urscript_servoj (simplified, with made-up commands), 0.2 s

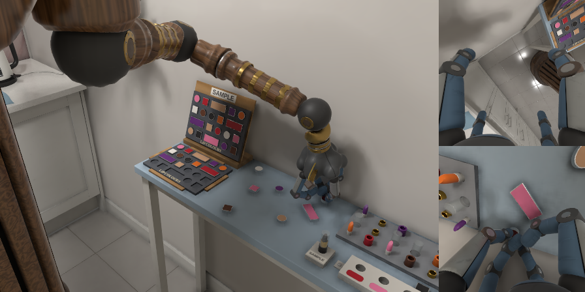R joints -21 78 113 112 125 64 33, 554 -572 26, 20 -20 -96, 71 71 0, 7, tips 0 -10 178, 34 0 132, 0 17 178, 17 0 149. L joints 54 99 -87 110 -80 90 -34, 642 257 329, 0 0 -100, 0 -100 0, 195, tips 0 110 179, 110 0 179, 0 -110 179, -110 0 179. Torso joints 417. Base. Camera -353 -693 709, 76 39 -52, 46 -89 0
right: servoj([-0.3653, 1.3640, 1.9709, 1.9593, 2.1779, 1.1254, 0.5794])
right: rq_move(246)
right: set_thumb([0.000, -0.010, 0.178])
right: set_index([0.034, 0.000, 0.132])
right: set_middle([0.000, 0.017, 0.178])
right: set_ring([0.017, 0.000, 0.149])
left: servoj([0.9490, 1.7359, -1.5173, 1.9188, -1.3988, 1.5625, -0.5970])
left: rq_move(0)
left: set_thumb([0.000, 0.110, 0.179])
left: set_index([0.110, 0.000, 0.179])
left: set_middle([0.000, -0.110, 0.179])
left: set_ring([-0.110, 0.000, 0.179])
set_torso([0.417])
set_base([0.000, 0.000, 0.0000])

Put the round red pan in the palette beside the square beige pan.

right: servoj([-0.3705, 1.3724, 1.9663, 1.9720, 2.1723, 1.1315, 0.5772])
right: rq_move(255)
right: set_thumb([0.000, -0.003, 0.175])
right: set_index([0.035, 0.000, 0.132])
right: set_middle([0.000, 0.008, 0.173])
left: servoj([0.9498, 1.7362, -1.5168, 1.9200, -1.3987, 1.5624, -0.5966])
set_base([0.000, 0.000, 0.0003])
